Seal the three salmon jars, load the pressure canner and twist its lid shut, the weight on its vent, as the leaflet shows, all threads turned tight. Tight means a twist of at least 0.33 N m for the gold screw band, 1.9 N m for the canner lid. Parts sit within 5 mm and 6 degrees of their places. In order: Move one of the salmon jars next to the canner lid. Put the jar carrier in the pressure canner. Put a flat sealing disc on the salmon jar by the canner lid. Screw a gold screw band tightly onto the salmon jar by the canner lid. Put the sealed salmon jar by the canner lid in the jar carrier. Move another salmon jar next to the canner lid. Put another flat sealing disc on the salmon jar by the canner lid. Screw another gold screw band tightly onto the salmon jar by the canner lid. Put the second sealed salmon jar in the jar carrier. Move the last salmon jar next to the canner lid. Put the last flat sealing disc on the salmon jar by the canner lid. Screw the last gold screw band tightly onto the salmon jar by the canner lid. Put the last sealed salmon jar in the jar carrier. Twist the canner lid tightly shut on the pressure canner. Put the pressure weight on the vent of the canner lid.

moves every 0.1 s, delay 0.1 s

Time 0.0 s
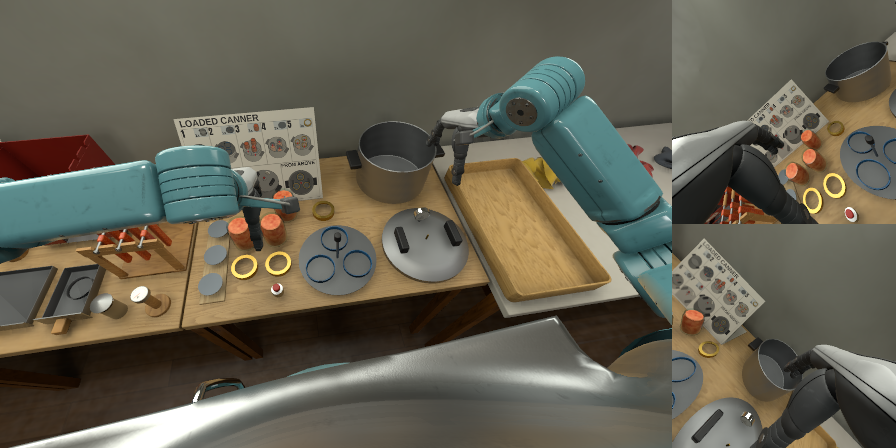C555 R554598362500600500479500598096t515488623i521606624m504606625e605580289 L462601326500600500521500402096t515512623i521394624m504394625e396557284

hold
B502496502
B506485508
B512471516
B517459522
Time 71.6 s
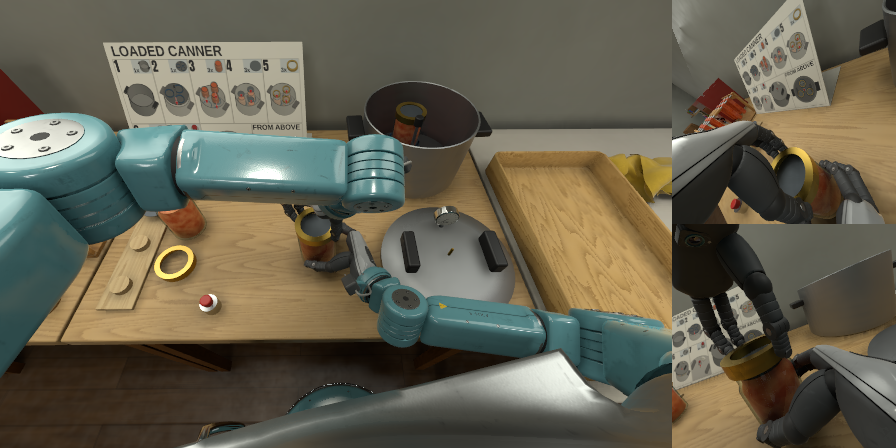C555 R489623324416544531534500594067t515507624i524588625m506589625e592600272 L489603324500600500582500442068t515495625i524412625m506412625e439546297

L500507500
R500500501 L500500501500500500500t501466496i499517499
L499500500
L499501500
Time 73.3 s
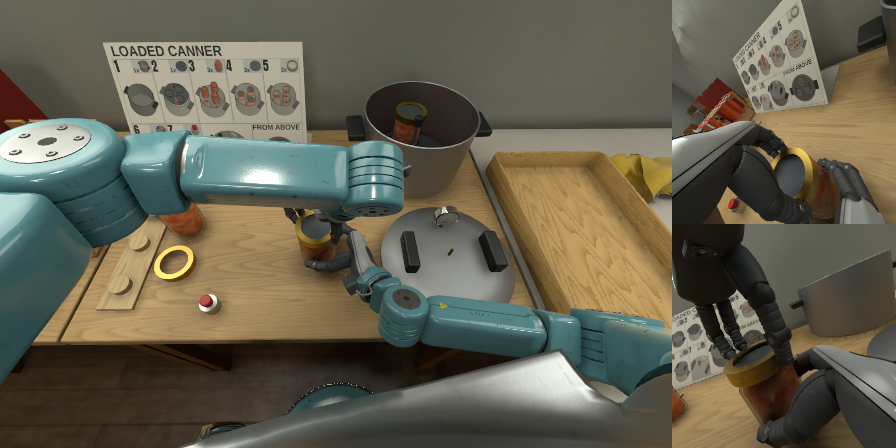C555 R489623324416544531534500594067t515507624i524588625m506589625e592600272 L489605324500600500581500441068t514495625i524412625m506412625e439547297

L500501500500538500500
L500501500500546500500e461493496
L500501500500550500500
L500501500500551500500t503467496
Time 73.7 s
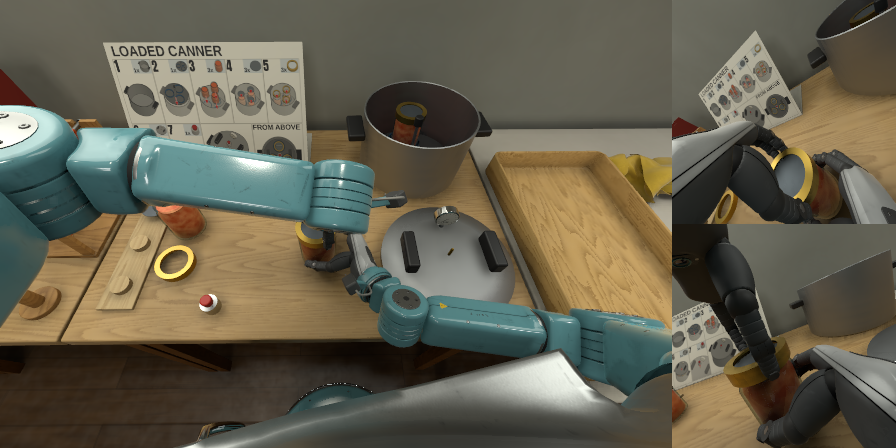C555 R489623324416544531534500594067t515507624i524588625m506589625e592600272 L489605324500600500543500410068t514495625i524412625m506412625e428544296

L500501500499551500500
L500501500499551500500e460490486
L500501500500551499500
L500501499500549499500e476484489
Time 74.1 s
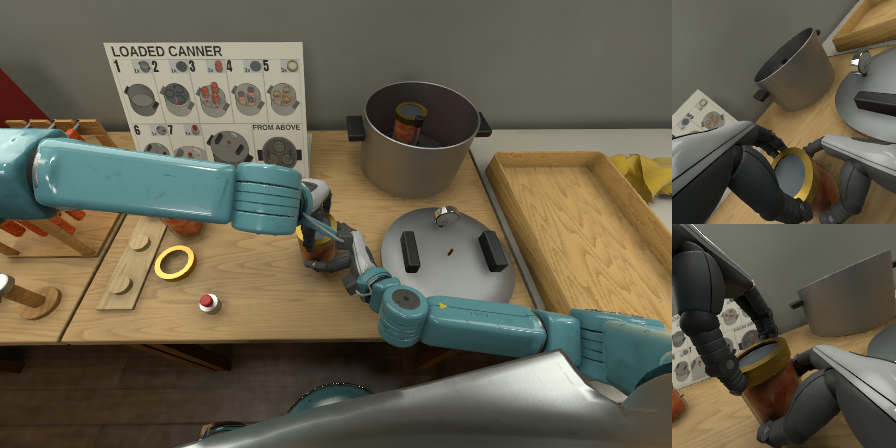C555 R489623324416544531534500594067t515507624i524588625m506589625e592600272 L489605324499600500470500405068t515496625i524412625m506412625e411540292

L500501499499543500500
L501501500499537500500
L500501500500533500500
L500501500500532500500
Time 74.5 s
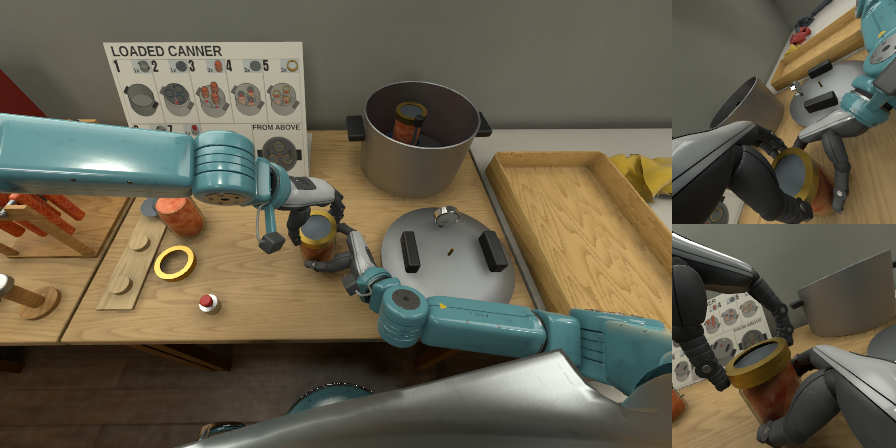C555 R489623324416544531534500594067t515507624i524588625m506589625e592600272 L489605324500600500419500442068t515495625i524412625m506412625e404533288

L501501500500532500500e501521501
L501500500500532500500e501539500
L500500500500537500500
L500501499500544500500
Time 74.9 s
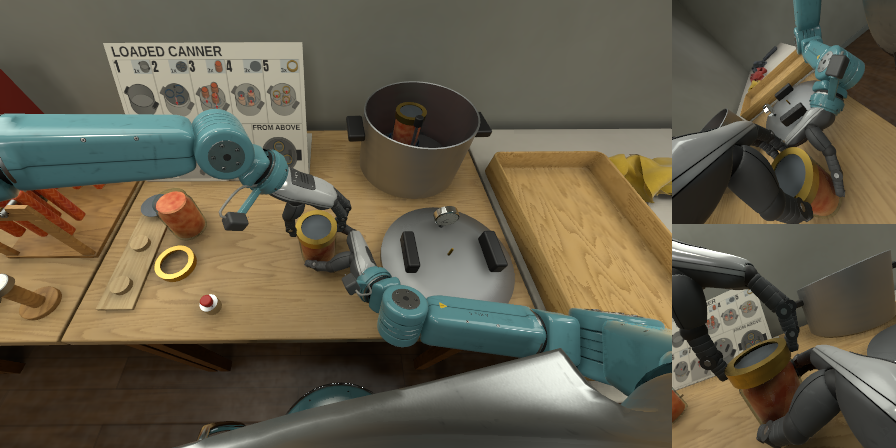C555 R490623324416544531535500594067t515507624i524588625m506589625e592600272 L489605324500600500401500484068t515495625i524412625m506412625e405541289

L500500499500548500500
L500500499500550500500
L500500499501546500500
L500500499501538500500
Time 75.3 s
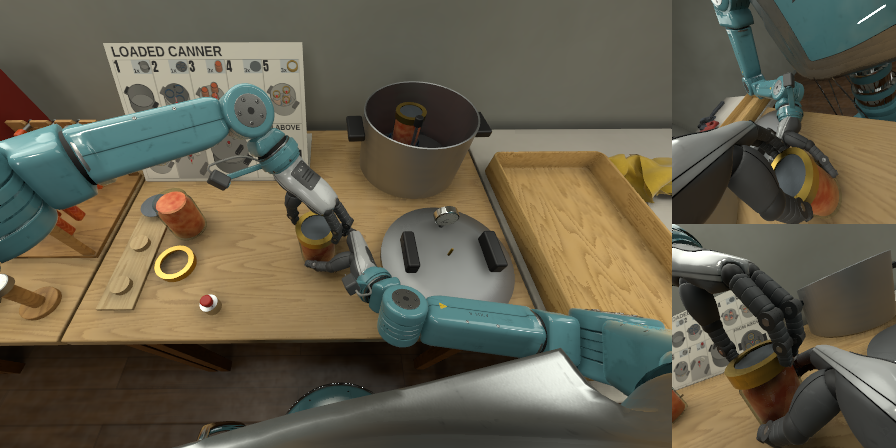C555 R490623324416544531534500594067t515507624i524588625m506589625e592600272 L489605324500600499413500549068t515495625i524412625m506412625e417550293

L500500499500525500500
L500500500500511501500
hold
Lt501468496
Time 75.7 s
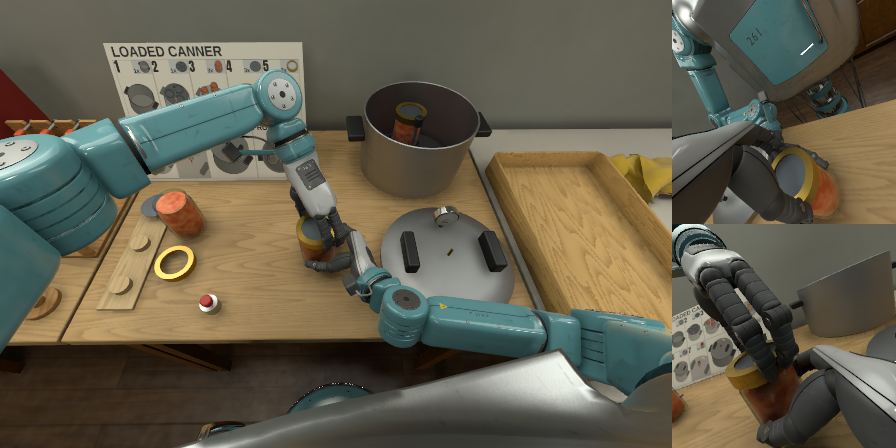C555 R490623324416544531534500594066t514507624i524588625m506589625e592600272 L489606324501600499437501578068t515496625i524412625m506412625e429550295

hold
Lt500477499i499512500m501510499
Lt500493500i500503500m500503500
Lt500501500i500499500m500499500
L499500500500499500500t500501500i500498500m500499500
Lt500501500i500498500m500498500
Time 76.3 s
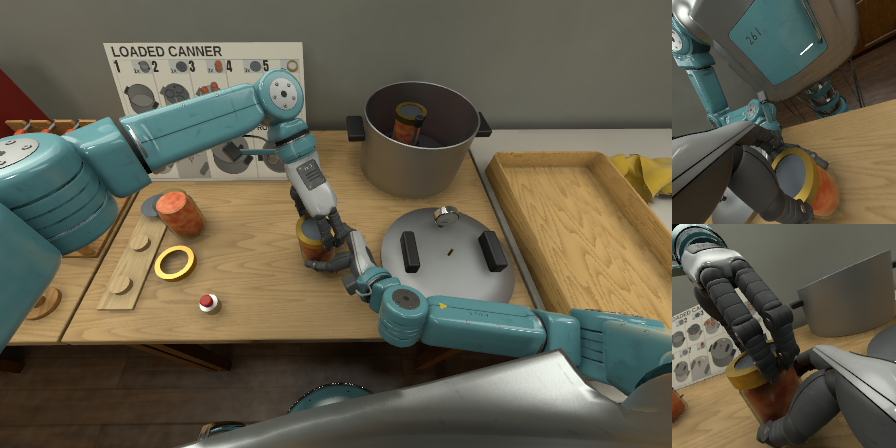C555 R489623324416544531534500594067t515507624i524588625m506589625e592600272 L489606324500600500437500578072t515498624i524411625m506411626e429550295

L500500500500499500500t500501500i500498500m500498500
L500500500500496500500t500505500i500494500m500493500e495497500
L500500499500484500500t500506500i500494500m500493500e482497498
L500500500500471500500t500504500
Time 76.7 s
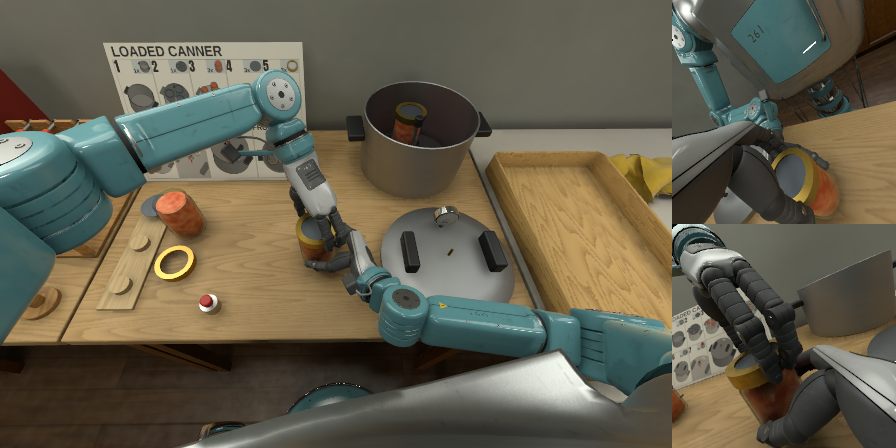C555 R489623324416544531534500594067t515507624i524588625m506589625e592600272 L489605324500600500433500574080t515501624i524406625m506406626e428549295

L499500500500457500500
L499500500500449500500t500499500e454493485
L500499500500451499500e462482487
L500499500501455499500
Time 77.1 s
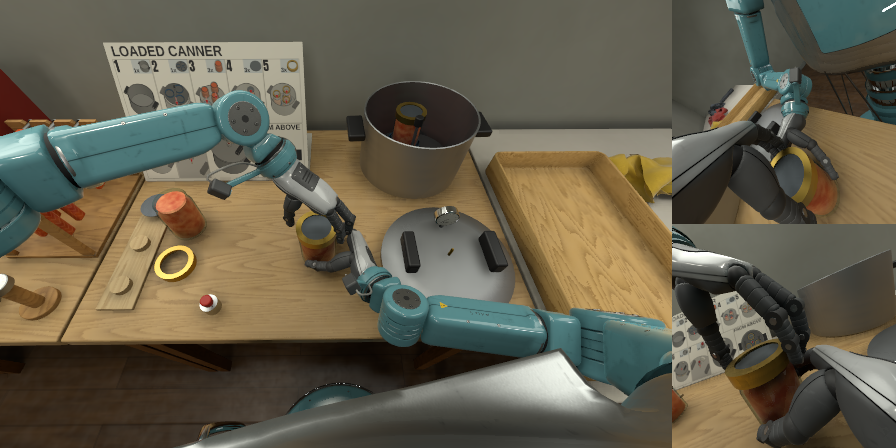C555 R490623324416544531534500594067t514507624i524588625m506589625e592600272 L489606324499600500402499519085t515503624i524404625m506403626e412548291

L500500500500459500500e483471494
L500500499499463499500e492475497
L501500499499465499500e492494496
L501500499500464500500e494519496
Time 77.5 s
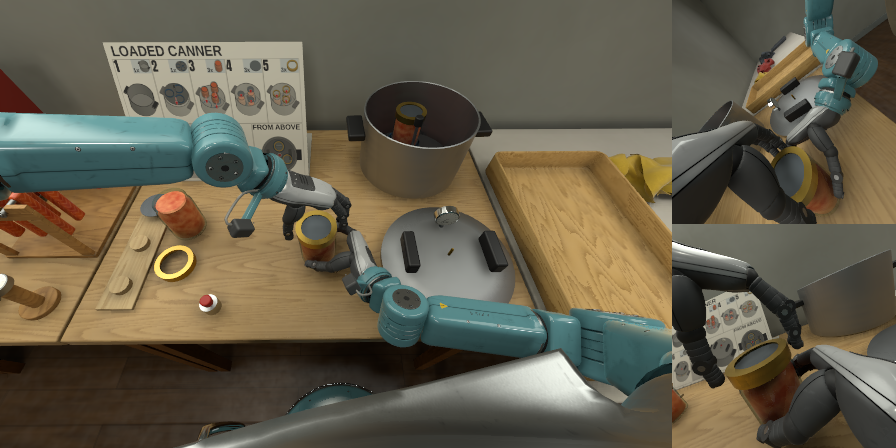C555 R489623324416544531534500594067t514507624i524588625m506589625e592600272 L489605323499600500407499463085t515503624i524404625m506403626e404537288

L501500500500458500500e498539496
L500499502501451500500
L500499502501446500500
L500499502501444500500
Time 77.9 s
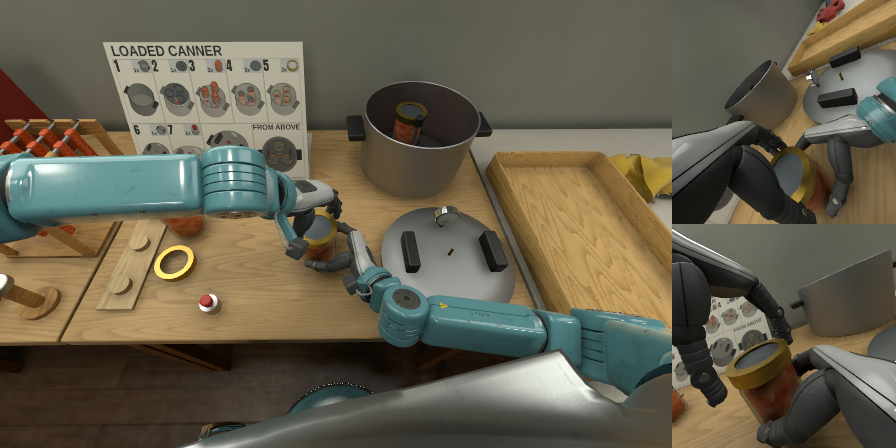C555 R490623324416544531534500594067t514507624i524588625m506589625e592600272 L489605323500600499448499415085t515503624i524404625m506403626e404548287

L500500501501443500500e543513515
L500500501500443500500e549509514
L500500500500443501500e552500513
L500500499500444501500e552491512
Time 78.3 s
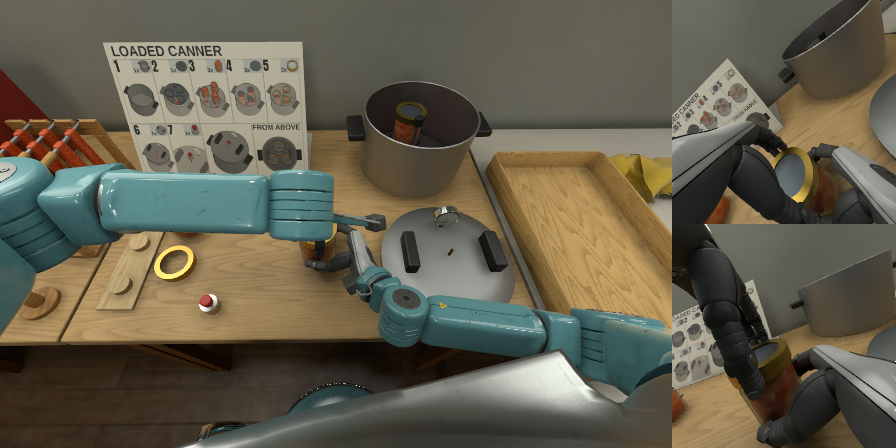C555 R489623324416544531534500594067t514507624i524588625m506589625e592600272 L489605324502600500527499404085t515503624i524404625m506403626e420555293

L500500499500451502500e544494507
L500500500500462501500e533493504
L500500500500478501500
L500499500500491501500e508494501
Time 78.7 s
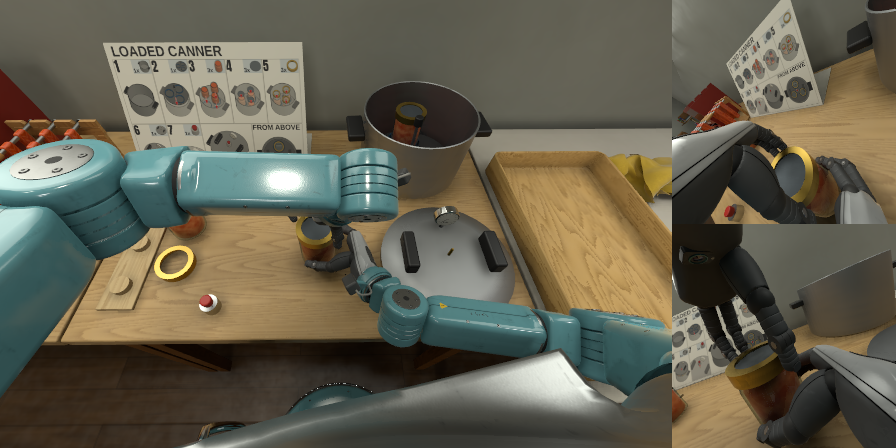C555 R489623324416544531534500594067t515507624i524588625m506589625e592600272 L489605324500600501580500439085t515503624i524404625m506403626e437552296

hold
L500500500
hold
hold
L500500500500501500500t500498500i500502500m500502500
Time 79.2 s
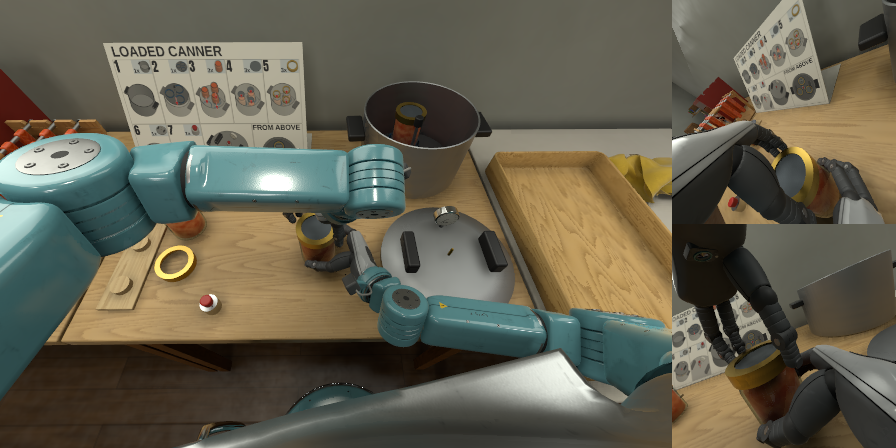C555 R489623324416544531534500594067t515507624i524588625m506589625e592600272 L489605324500600500582501443085t515503624i524404625m506403626e440551296

Lt500492500i500508500m500507500
L500500500500501499500t500489500i500511500m500511500
Lt500497500i500501500m500501500
L500500500500501500500t501488500i499505500m500504499
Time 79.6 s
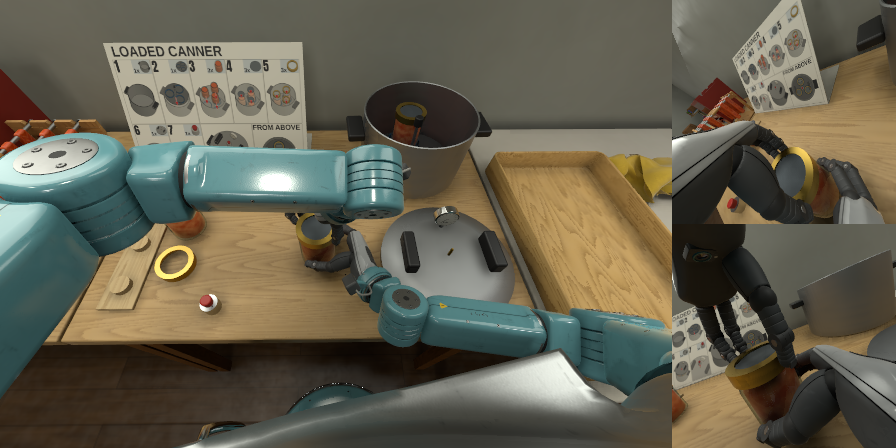C555 R489623324416544531534500594067t515507624i524588625m506589625e592600272 L489605324500600501581500442072t515496624i524410625m506410626e439551296

L500500499500503500500t501476499i499511501m500509499
L500500500500514500500t502468497i499516500m500514498
L500500500500526500500t501470497i499516500e482488501
L499501500500538500500t501468496i499519499m500516498e472480501
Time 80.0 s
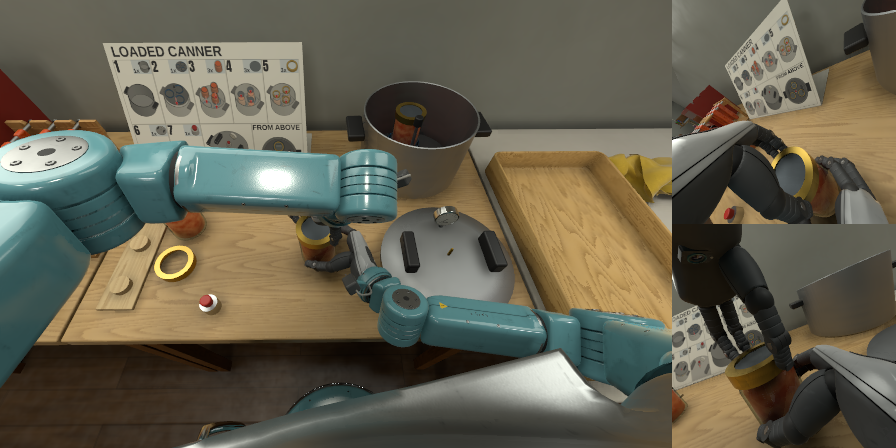C555 R489623324416544531534500594067t515507624i524588625m506589625e592600272 L489605324500600500572500431069t516494625i524410626m506410625e437550296

L499501501500547500500t501468495
L500501500500551500500i499518499e458483494
L500501500500551500500
L500501500500551500500e460486488
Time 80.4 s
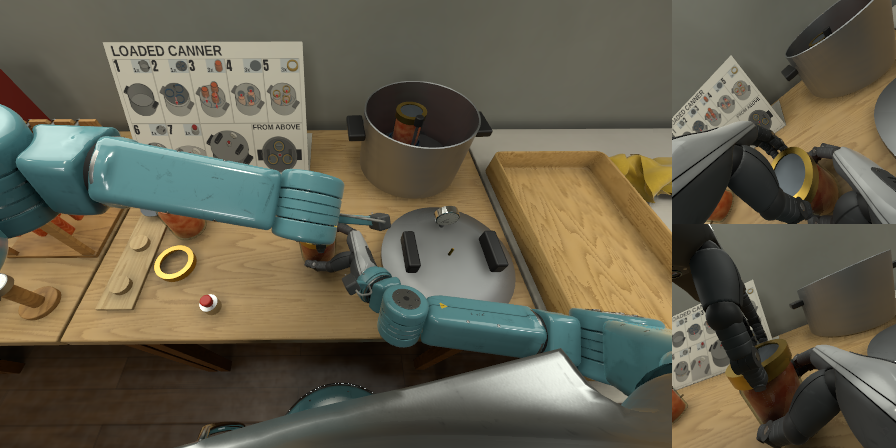C555 R490623324416544531534500594067t515507624i524588625m506589625e592600272 L489605324500600500513500401068t515494625i524411626m506411625e423542295

L501501500500552500500
L501501499499552500500
L500501499499550500500t501470496i499516499m500514498e480483490
L501501499500542499500
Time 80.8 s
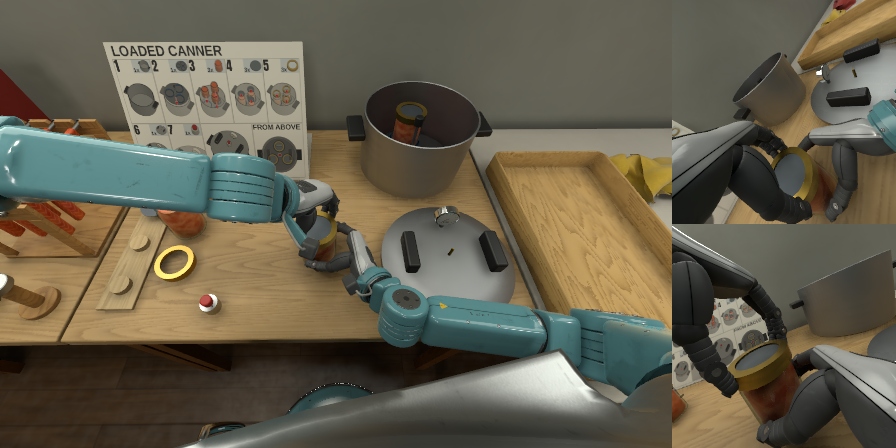C555 R489623324416544531534500594067t515507624i524588625m506589625e592600272 L489606323499600500441499419068t515494624i524411625m506411625e407536290

L501501500500534499500t501472497i499515500
L501501500499531500500t501473497m501513498
L501501501500530500500i499514500
Ri500485500 L501501500500530500500t502474498e498525501
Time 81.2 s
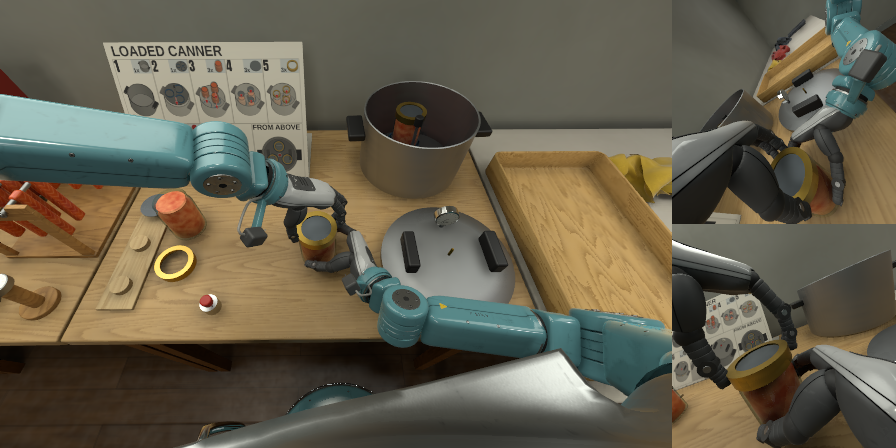C555 R489623324416544531534500594067t515507624i524588625m506589625e592600272 L489606324500600500409500458069t514494624i524411625m506411625e406529289

L501501500500530500500e497542500
L500500499500531500500e502543500
L500500499500532500500t502471497m500512499
L500501499500530500500t502469496i498515499m500513498
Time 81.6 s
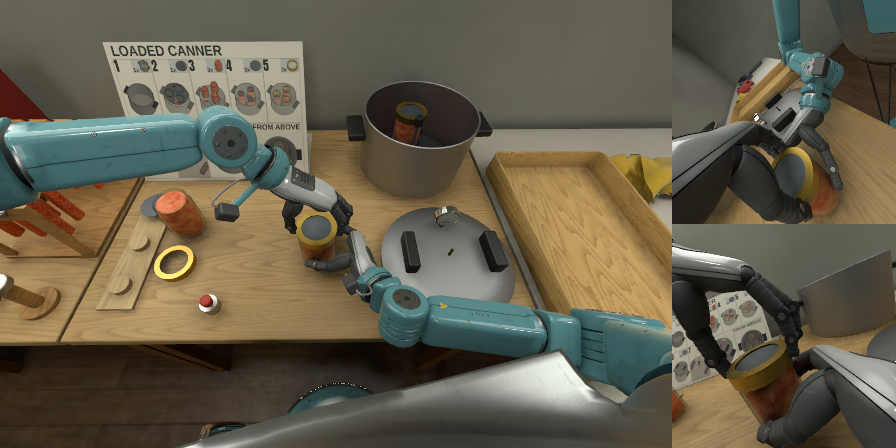C555 R490623324416544531534500594067t514507624i525588626m507589625e592600272 L489606324500600500400500500069t515495625i524411626m506411625e406542289

L500501499500525500500t502467495i498516499m500514498
L500500499500520500500m500515498
L501500499500517500500
L501500499500517500500t502469496m500514498
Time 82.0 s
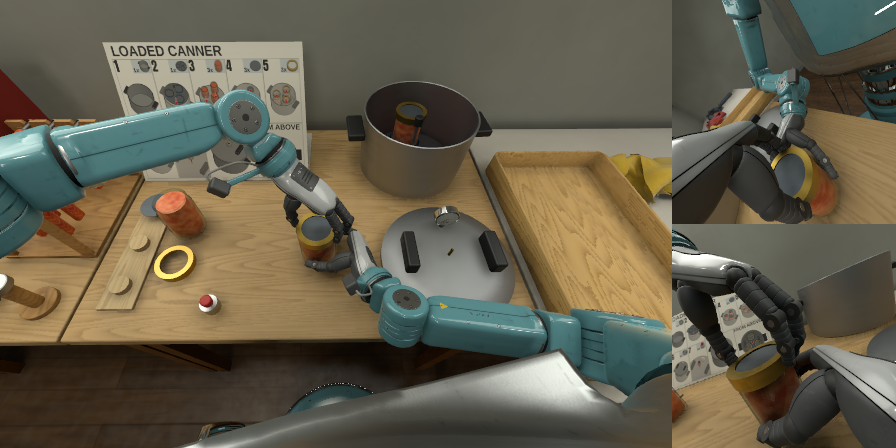C555 R490623324416544531534500594067t514507624i525588626m507589625e592600272 L489606324500600500406500534068t515494624i524411625m506411625e412548291

L500500500500517500500
L500500500500517500500t502472497i499514500m500512499
L500500499500516500500t501473498i499513500m500511499
L500500499500516500500t500474498e516497505
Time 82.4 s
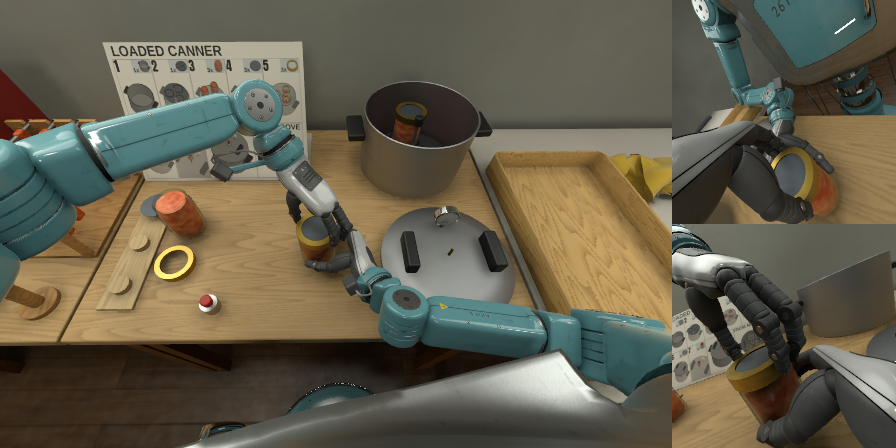C555 R490623324416544531535500594067t515507624i525588626m507589625e592600272 L489606324500600500417500556069t517495624i523411625m505411625e419550293

L500501499500517500500t498474498i500513500m501510499
R500500500500500500500 L500500500500499500500
Lt494474497
hold
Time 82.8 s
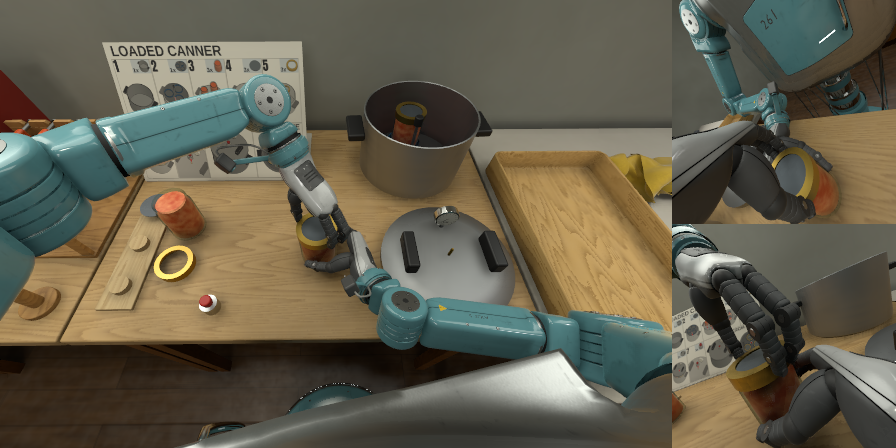C555 R490623323416544532536500593067t515507624i524588626m506589625e591600271 L489606324500600499422501562069t518495625i524412626m505412625e423549294

hold
hold
L500500500500506500500t497472497i499514500m501512499
L500500500500510500500t497470496i499515499m501513498
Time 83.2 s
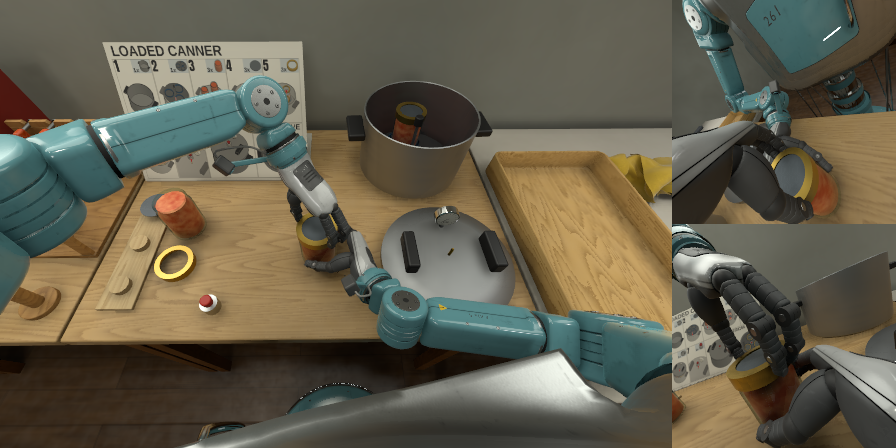C555 R490623323416544532536500593067t515507624i524588626m506589625e592600271 L489606324500600500422500562069t517495624i524411626m505411625e421549294

L501500500500508500500
Lt495469496
hold
Lt493471497i500514500m501512499
hold
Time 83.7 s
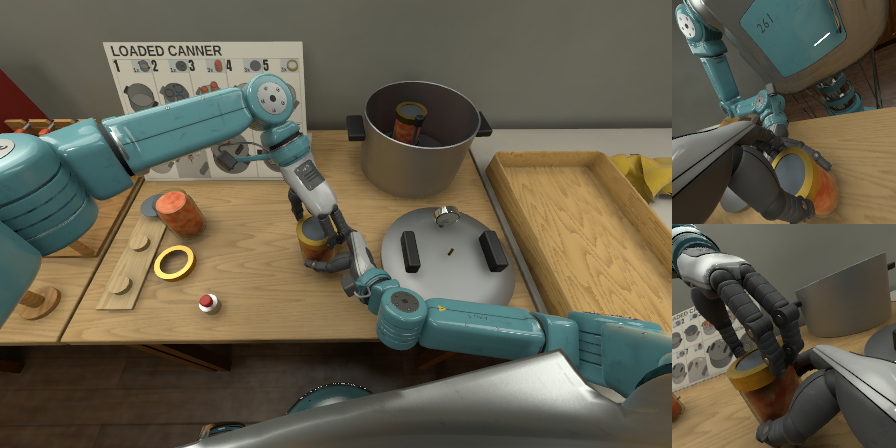C555 R490623323417544533537500593067t515507624i524588626m506589625e591601271 L489606324500600500426500568068t518495625i523411625m505411625e424550295

Rt500517499i500492500m500491499 Lt496486499i500507500m501506499
Rt499500500i500499500m500499500 Lt501500500i500501500m500501500
R500499500t500499500i500501500m500501500 L500499499500501500500t500501500i500499500m500499500
R500499500500498500500t500499500i500502500m500502500 Lt499501500i500499500m500498500
Rt500499500i500503500m500502500 Lt498501500i500498500m500497500
Rt500499500i500503500m500503500 Lt499502500i500497500m500497500
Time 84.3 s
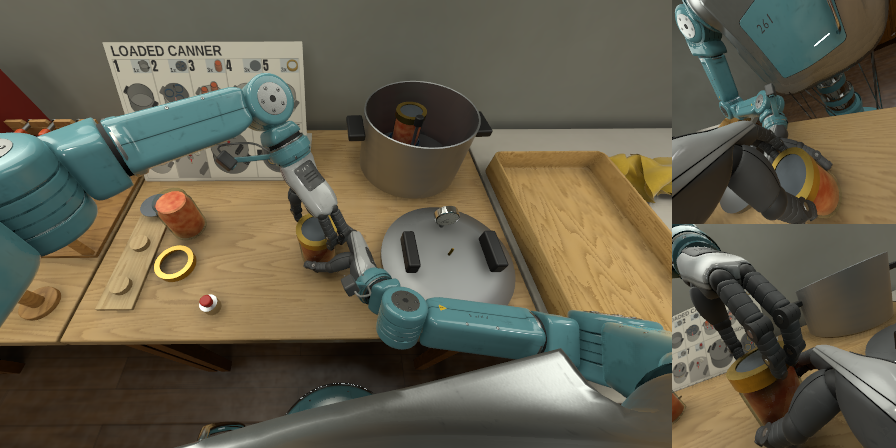C555 R490623323416544532535500594071t515504624i524589626m506590625e592600271 L489606324500600500427500568073t520497624i523410625m505410625e424549295

Rt500491500i500508500m500508500 Lt498509500i500492500m501492500
Rt500488500i500512500m500511500 Lt497507500i500493500m501494500
Rt500491500i500509500m500508500 L500499500500493500500i500496500
Ri499503500m500503500 L500498500500480500500t498500500
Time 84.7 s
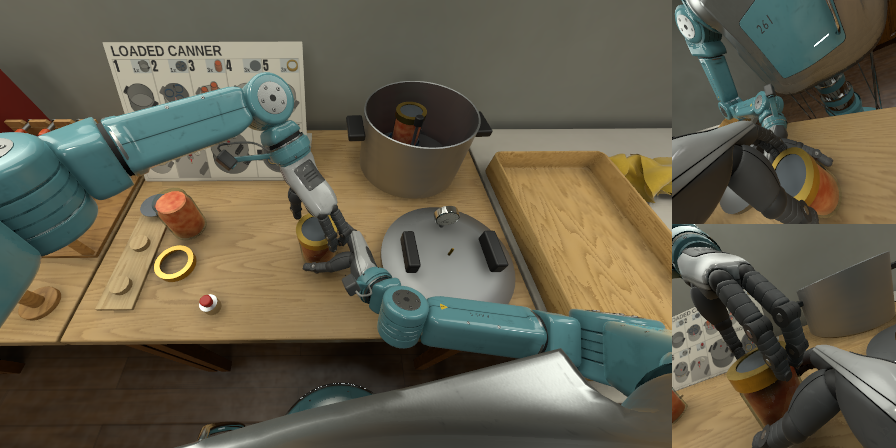C555 R490623323416544531535500594087t515496625i524598626m506598626e592600271 L489605324500600500427500568086t517504625i523403625m506403625e424549295

L499497500500466500500
R500500500500499500500 L499495500500454500500e458489487
R501497500i500501499 L499493500500451500500e461478487
R502492500499498499500 L500494500500455499500e472470490
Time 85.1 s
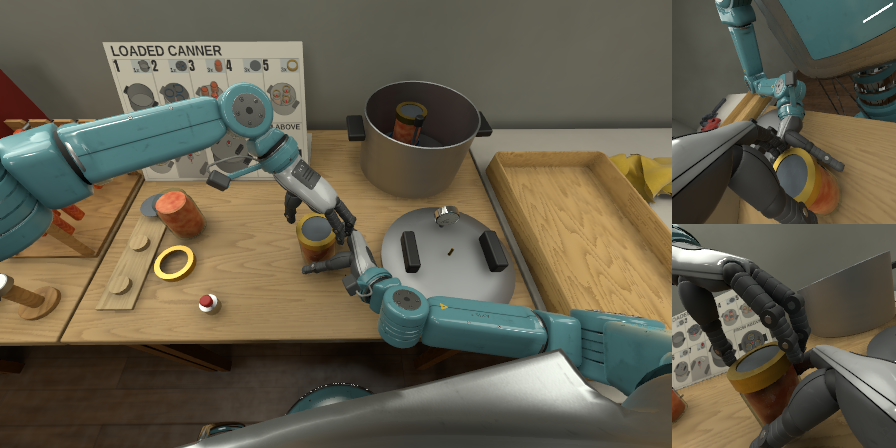C555 R490623323416544531534500594093t515492624i523599626m506601625e592600272 L489604324499600500404499529087t516505625i523402625m506403625e412548291

R503490500499497497500 L500495500500460499500
R504489500499497497500i501504499 L500495499499463499500
R503488500500496498500i501505498 L500495499499464499500e494488496
R503487500500496498500 L501495499500465500500e494510497
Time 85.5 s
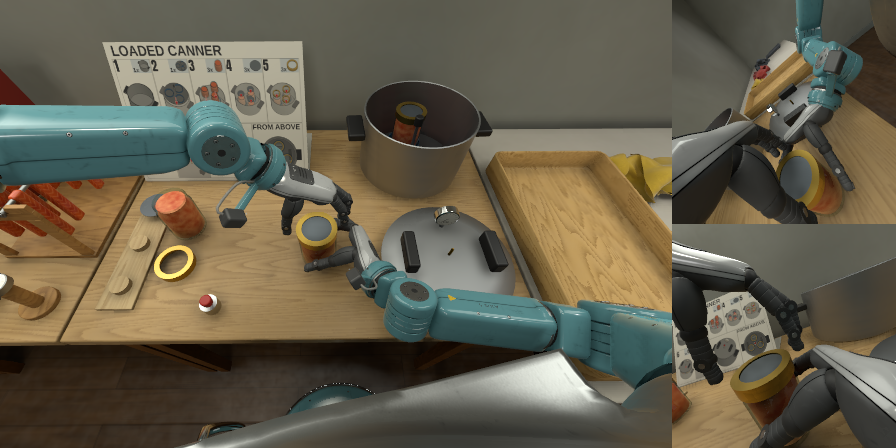C555 R491619323416547527531500595092t515492624i523598627m506601625e594597274 L489602324500600500405500469087t516504625i523402625m506402625e403535288

R503486500499496497500i500502499 L500495500500462500500e497530498
R504484501498495495500i500503499 L497494502500453500500e504531501
R504482501498493493500 L486492506501451499500e506517502
R503484501498493490500 L469492509501459499500
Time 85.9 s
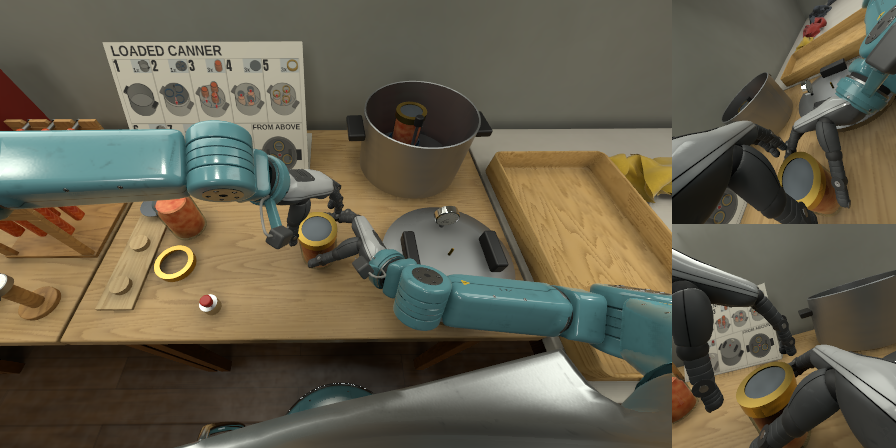C555 R492613323417551521525500597092t515492624i524598627m506601625e598593279 L489600323500600499438499422087t516504625i523402625m506402625e403543287

R500487501498493488500 L453494512500470500500
R497491501498494487500 L446495513500479500500
R497495501499494487500 L445496513500485501500
R497497501499495487500 L445497513500487501500e471493476
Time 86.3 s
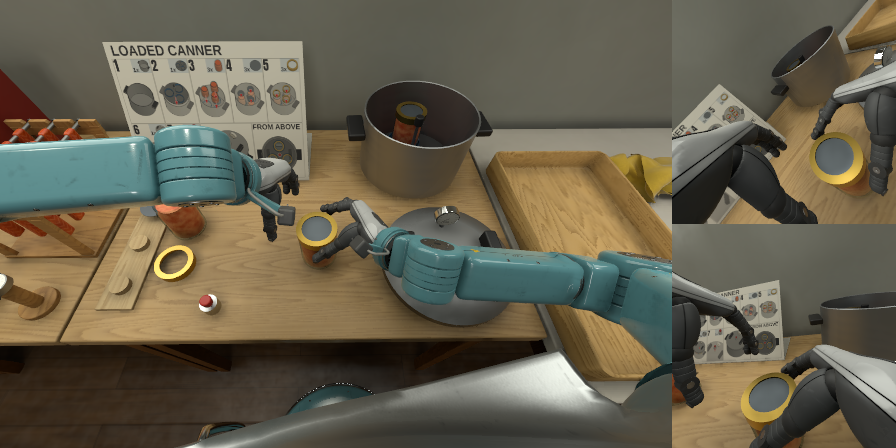C555 R493608323425565512515500599093t515492624i524599626m506601625e598587288 L472597328501600500481501402087t516504625i523402625m506402625e396544283

R497497501499495487500 L445496513500488501500e472491475
R496497501499495487500 L445496513500488500500
R497498501499495486500 L445497513499487500500
R496497501499495487500e483490519 L446496513500487500500
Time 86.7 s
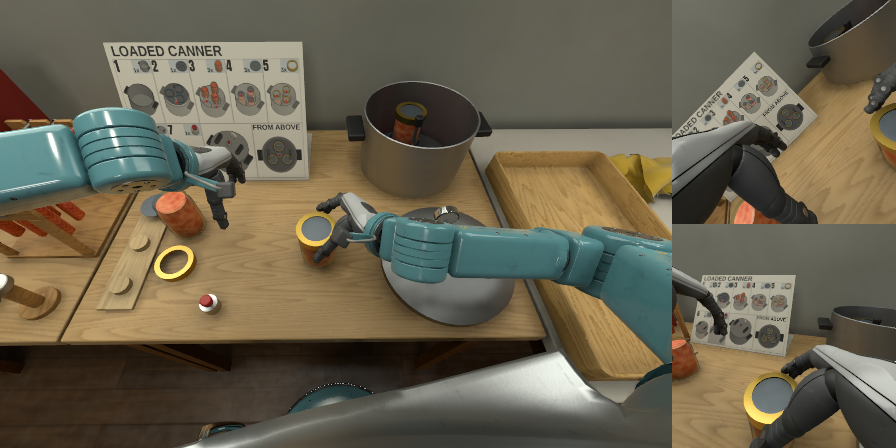C555 R492607323438578505507499600093t515492624i524599626m506601625e592584295 L448595334500600500499500400087t516504625i523402625m506402625e383542272

R496497501500495487500e483490519 L446497513500488500500
R497497501500495487500e482491517 L446500513500488501500
R497498501500496487500 L453504511500489501500
R497498501500496488500 L467510508500492500500
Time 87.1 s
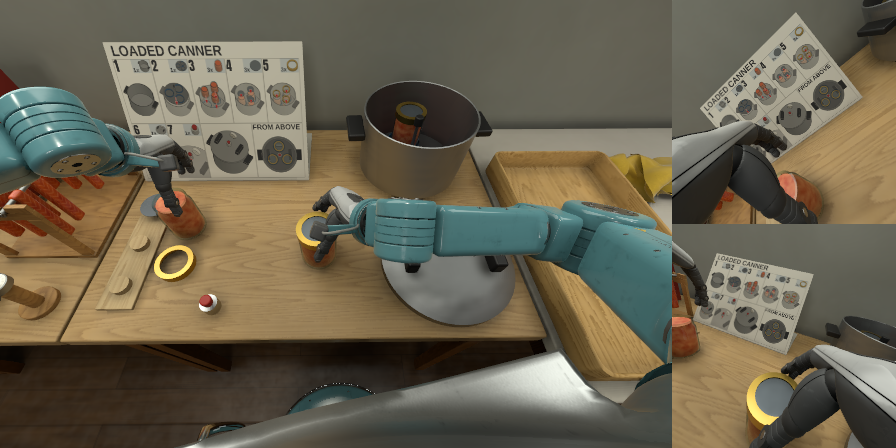C555 R491606323454589501500499600093t515492624i524599626m506601625e585580303 L425594339500600500518500402087t516504625i523402625m506402625e376541263

R497499500500497491500 L481511504500496500500
R498499500500498495500 L493507502
hold
R501500500 L501500500
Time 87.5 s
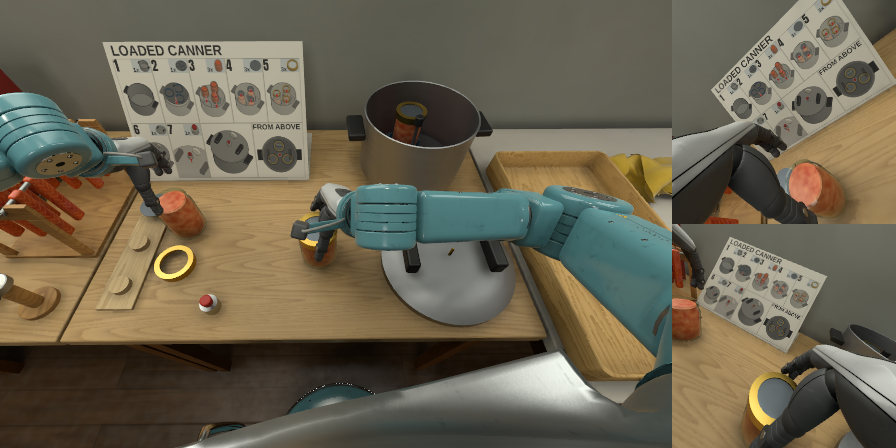C555 R491606323466594499495499600093t515492624i524599626m506601625e579578307 L415598341500600500525500403087t515504625i523402625m506402625e375542260

hold
Rt500502500m500498500 L500501500
Rt500507500i500497499m500493500 L500506500
Rt500511500i500493499m500488500 L500513499
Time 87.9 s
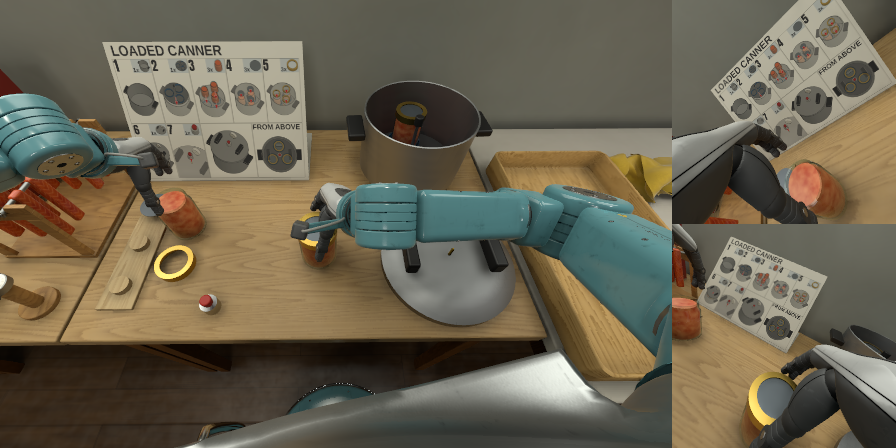C555 R491606323466594499495499600092t515493624i524599626m506601625e579578307 L415598341500600500525500403087t515504625i523402625m506402625e375542260

Rt500511500i500493499m500488500 L500516499e501503501
Rt500510500i500492499m500490500 L500516500
Rt500499500i500496500m500495500 L500512500
Ri500495500m500501500 L501510500
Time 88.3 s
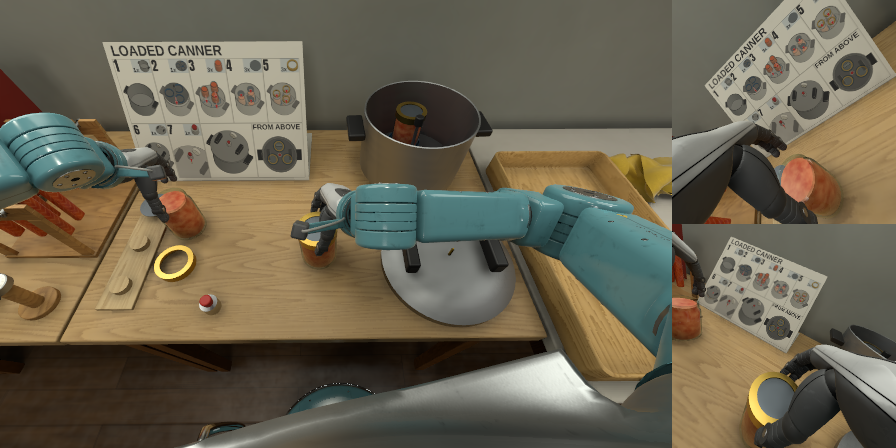C555 R491606323466594499495499600072t515503625i524591625m506589626e580578307 L415604341500600500525500403087t515504625i523402625m506402625e375544261

Rt500508500i500498500m500497499 L500507500
Rt501519500i500494501m500492499 L500506500500499500500
Rt501527498i499489500m500487498 L500504500
Rt501524498i499487500 L500502500
